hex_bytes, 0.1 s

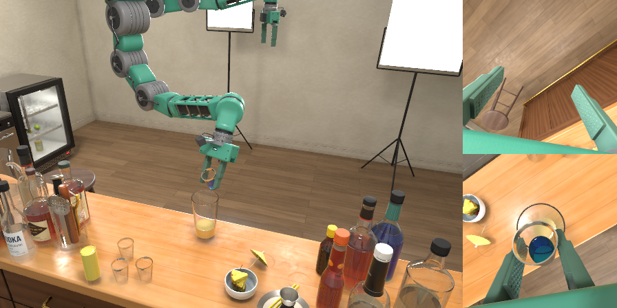R -55 545 898, -25 90 -37, -82 1 58, 41. L 182 227 1702, 0 100 0, 32 0 -95, 104. Base. Camera 727, 1 44 90, 100 -2 0

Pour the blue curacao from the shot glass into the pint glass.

7DB7F98097F96D4813B3E800800800800800800000800800800
